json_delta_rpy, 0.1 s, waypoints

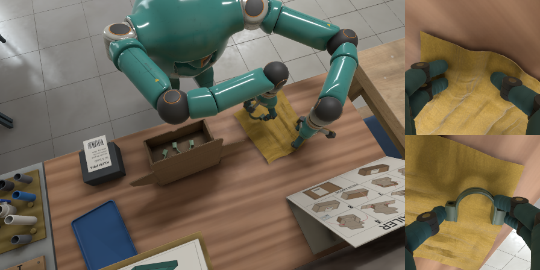R 404 157 833, 0 0 -100, -86 -51 0, 58, tips 0 -38 145, 12 31 146, -12 43 147. L 535 270 796, -1 0 -100, 64 -77 -1, 48, tips 0 29 144, 12 -36 145, -12 -36 146. Base. Camera 715 -180 1646, -33 13 -93, 33 94 1

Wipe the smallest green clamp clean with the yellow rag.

{"right": {"position": {"x": 5.8, "y": 1.4, "z": 0.0}, "rotation": {"roll": -1.5, "pitch": 0.4, "yaw": 0.0}, "grip": 0.34, "thumb": {"thumb_x": 0.0, "thumb_y": 33.0, "thumb_z": -9.1}, "index": {"index_x": 0.0, "index_y": -19.5, "index_z": -5.1}, "middle": {"middle_x": 0.0, "middle_y": -30.0, "middle_z": -5.5}}, "left": {"position": {"x": 11.6, "y": -6.2, "z": -5.7}, "rotation": {"roll": -0.6, "pitch": -0.4, "yaw": 0.0}, "grip": 0.34, "thumb": {"thumb_x": 0.0, "thumb_y": -1.5, "thumb_z": 0.0}, "index": {"index_x": 0.0, "index_y": 3.2, "index_z": 0.1}, "middle": {"middle_x": 0.0, "middle_y": 4.2, "middle_z": 0.0}}, "base": {"forward": -0.5, "left": 0.1, "turn_left": 0.0}}
